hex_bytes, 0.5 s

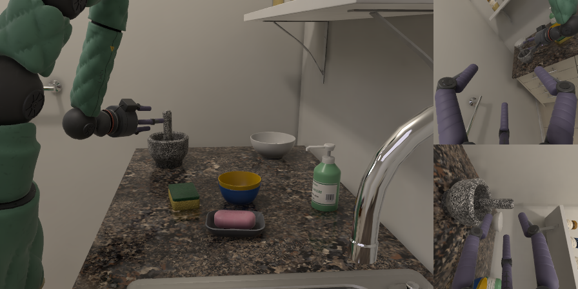R -189 247 1095, 55 14 82, -34 -86 38, 54. L -632 81 1068, 94 13 33, 30 20 -93, 102. Camera 410, 0 28 96, 100 0 0

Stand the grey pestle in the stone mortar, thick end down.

6AB7E96A98998657F97988008007FF800800800000
